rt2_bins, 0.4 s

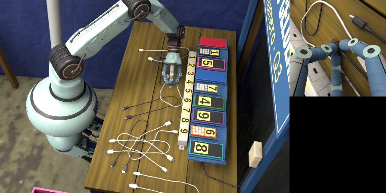R 442 48 15, -20 -68 -70, 20 68 -71, 9, tips 0 -9 144, 14 4 146, -14 4 146. Base. Camera 164 -978 1232, 8 61 -78, 99 -15 -1

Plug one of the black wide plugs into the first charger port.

0 127 130 157 128 128 143 255 128 134 125 120 123 123 136 123 123 128 128 128
